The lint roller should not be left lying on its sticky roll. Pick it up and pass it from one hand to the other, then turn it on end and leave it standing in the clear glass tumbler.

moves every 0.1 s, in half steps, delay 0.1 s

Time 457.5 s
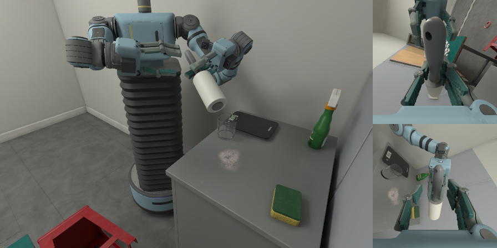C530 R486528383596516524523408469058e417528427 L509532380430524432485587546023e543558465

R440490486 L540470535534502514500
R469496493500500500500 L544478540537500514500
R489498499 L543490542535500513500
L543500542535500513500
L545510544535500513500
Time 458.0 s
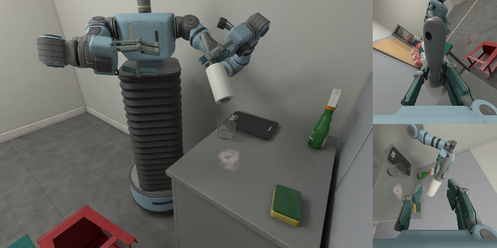C530 R478527381596515524523408469058e412526426 L520528391426535442474565572023e554548468

L544520547537498512500
L541530546537498512500
L541540549537498512500
L542550551537498512500
L542558554537498514500
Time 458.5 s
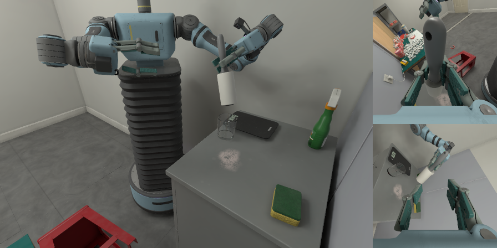C530 R477527381596515524523408469058e412526426 L532537404422543454466533588023e563546479

L542564554537498514500
L540570555535496513500
L535566551531494511500
L525550539523496507500
L515532526515498503500
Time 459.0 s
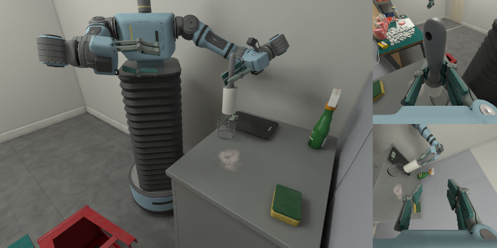C530 R478527381596515524523408469058e412526426 L541553417418544463460503592023e568546493

L506514511
hold
hold
hold
L500522503500500503500
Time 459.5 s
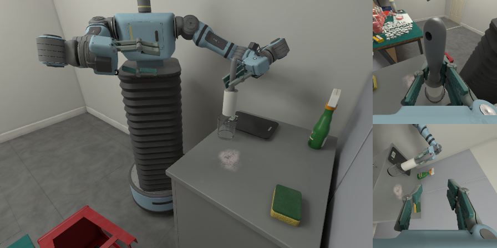C530 R477527381596515524523408469058e412526426 L542555419418545464460500592023e569546493

L500546503499500506500
L501570502
L501588502
L501582502502500499500
L500566500
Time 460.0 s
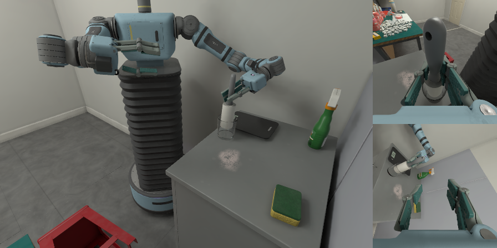C530 R478527381596515524523408469058e412526426 L542574419416542464460499592023e564554494

L498542501
L498522501
hold
L501504502
hold
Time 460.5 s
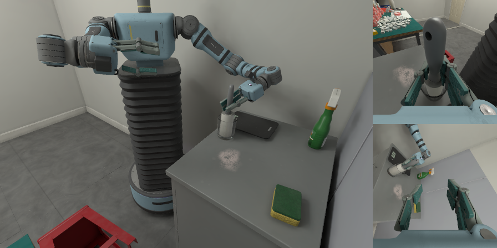C530 R477527381596515524523408469058e412526426 L542579419417543464460500592023e562556493

hold
L502502499500500500500
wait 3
R502500499 L502502499500500500521
hold
hold
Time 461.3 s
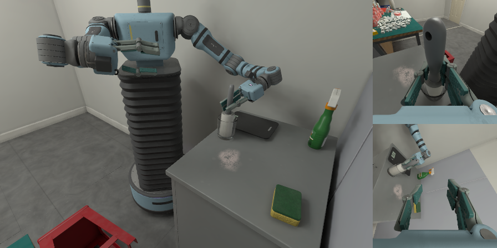C530 R477527381596515524523408469058e412525426 L542580419417542464460499592026e562556493

hold
hold
L498498501
L505496503502500499532
L520494510502500496500
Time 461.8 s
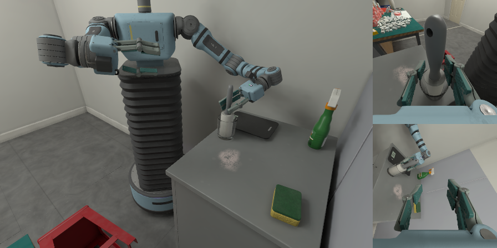C530 R478527381596515524523408469058e412525426 L542580419417542464460499592044e562556493

L542488518502500493500
L568476528504500489500
L583468534506500485500
L587466536506500485500
L577468531506500488500
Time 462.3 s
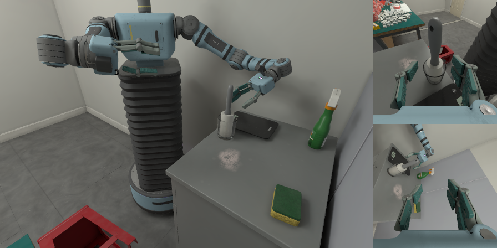C530 R478527381596515524523408469058e412525426 L556575425421550466460499592076e568548495

L558474526505500491500
L536484517504500492500
L516492508
hold
hold
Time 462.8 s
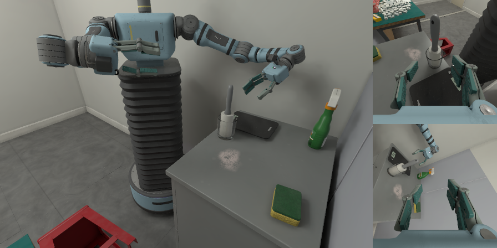C530 R478527381596515524523408469058e412525426 L570569431425557467459499591076e571540493

hold
hold
hold
hold
hold
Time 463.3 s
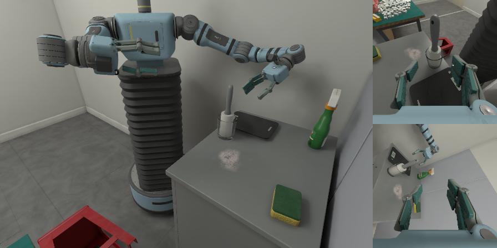C530 R478527381596515524523408469058e412525426 L570569431425558467460499591076e571540493

hold
hold
hold
hold
hold
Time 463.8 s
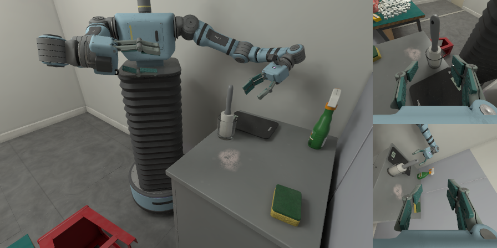C530 R478527381596515524523408469058e412525426 L570569431425558467460499591076e571540493

done
